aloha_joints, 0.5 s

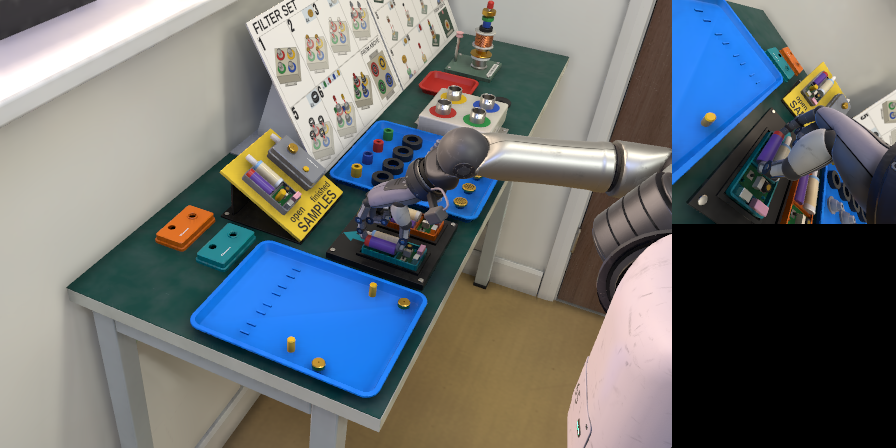R joints 122 118 52 124 -122 -57 26, 374 -394 46, 0 0 -100, 98 -18 0, 31, tips 13 8 105, 13 66 105, 5 37 56, -8 35 49. Torso joints 728. Base. Camera 259 443 697, 17 -78 -60, -96 -26 6
[2.132, 2.062, 0.906, 2.169, -2.136, -0.988, 0.446, 0.38, 0.013, 0.008, 0.105, 0.013, 0.066, 0.105, 0.005, 0.037, 0.056, -0.008, 0.035, 0.049, 0.728, 0.000, 0.000, 0.000]

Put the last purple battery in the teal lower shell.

[2.132, 2.056, 0.885, 2.159, -2.151, -0.965, 0.455, 0.20, 0.013, 0.015, 0.104, 0.013, 0.060, 0.105, 0.005, 0.037, 0.056, -0.008, 0.034, 0.049, 0.728, 0.000, 0.000, 0.000]
